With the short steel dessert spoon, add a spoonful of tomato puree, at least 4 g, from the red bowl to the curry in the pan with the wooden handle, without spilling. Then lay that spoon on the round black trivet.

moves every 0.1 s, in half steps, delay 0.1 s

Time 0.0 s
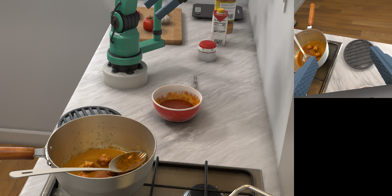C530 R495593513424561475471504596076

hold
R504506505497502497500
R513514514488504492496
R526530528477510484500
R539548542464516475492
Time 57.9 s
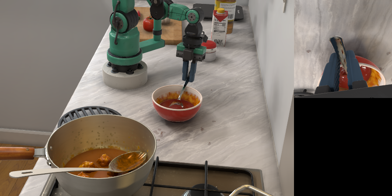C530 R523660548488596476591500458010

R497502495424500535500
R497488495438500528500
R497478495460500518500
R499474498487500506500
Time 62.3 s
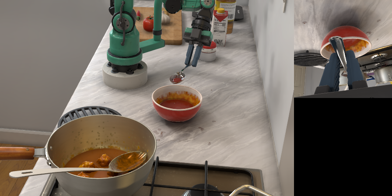C530 R525647552473576441591500458010

R501496502
R501494502502500499500
R500490500504500498500
R497484495505500497500
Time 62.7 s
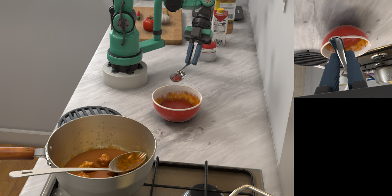C530 R525646553473577442591500458010

R491476486505500497500
R484470474504500498500
R475468456502502499500
R467466438
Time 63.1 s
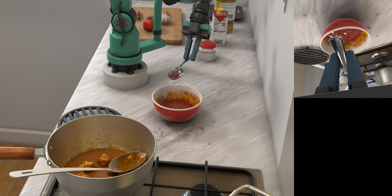C530 R523641549474579444591500458010

R456468419498504501500
R446472402495504503500
R437482388495506503500
R433490379495506503500
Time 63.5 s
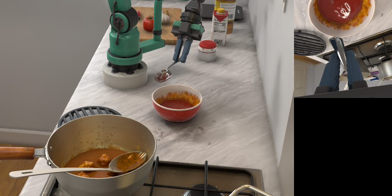C530 R512634528472578445589500454010

R427496371493506503500
R426502367493506503500
R426504369494506505500
R428506368494506505500
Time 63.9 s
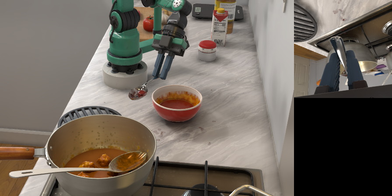C530 R496634501468576443587500450010

R434506381495506503500
R442506392496506500500
R452504410495504494500
R461504425494502483500
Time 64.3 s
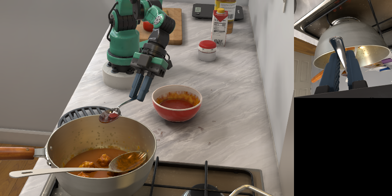C530 R484635479466574442585498447010

R475500445491502462500
R486494460488502444500
R495486474485506425500
R501480484484510413500
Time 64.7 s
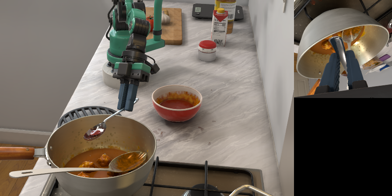C530 R480634470493578437576464446010

R504478489481518401500
R504478489477524398500
R500478487476532395500
R498476486477538398500
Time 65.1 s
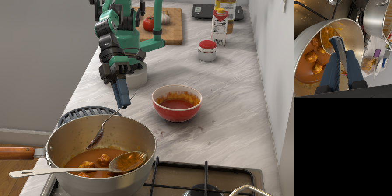C530 R481630467532557424522417448010

R493478485480540408500
R491480486481542416500
R491484486485540430500
R492488488490536441500
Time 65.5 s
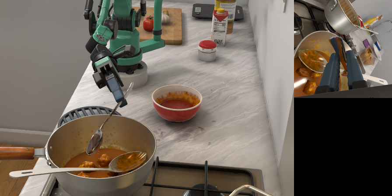C530 R479626464532525409457418463010

R494492492494526459500
R497496493495516476500
R498498496497508488500
hold
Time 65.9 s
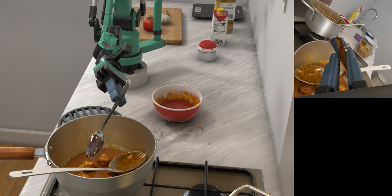C530 R478625463523516404436428473010

hold
hold
hold
hold
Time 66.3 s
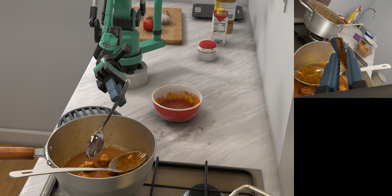C530 R478625463523516404436428473010

hold
hold
hold
hold
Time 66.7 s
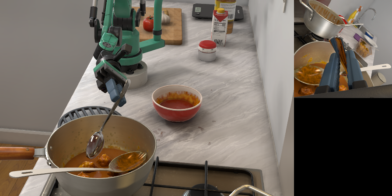C530 R478625463523516404436428473010

hold
hold
hold
hold
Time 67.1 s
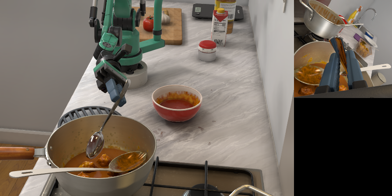C530 R478625463523516404436428473010

hold
hold
hold
hold
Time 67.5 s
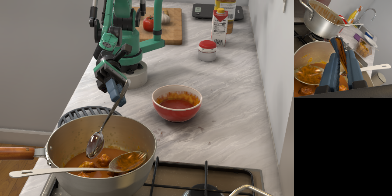C530 R478625463523516404436428473010

hold
hold
hold
hold
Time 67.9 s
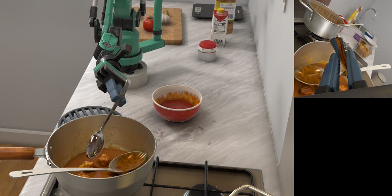C530 R478625463523516404436428473010

hold
hold
hold
hold
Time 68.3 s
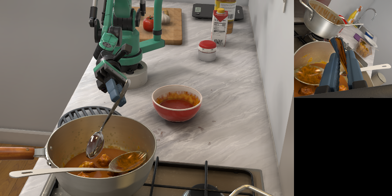C530 R478625463523516404436428473010

hold
hold
hold
hold
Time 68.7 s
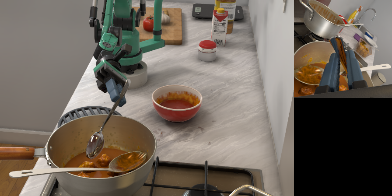C530 R478625463523516404436428473010

hold
hold
hold
hold
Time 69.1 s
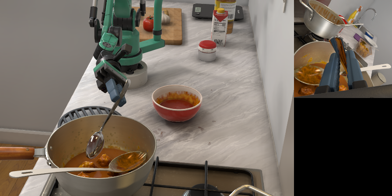C530 R478625463523516404436428473010

hold
hold
hold
hold
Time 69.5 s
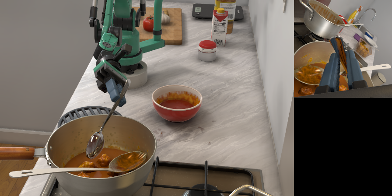C530 R478625463523516404436428473010

hold
hold
R503498501502494508500
R503496503504488518500
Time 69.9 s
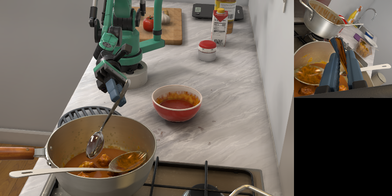C530 R478625463524517404437427472010

R506494508508476536500
R509494511512466550500
R509498514516458568500
R509502516518454582500
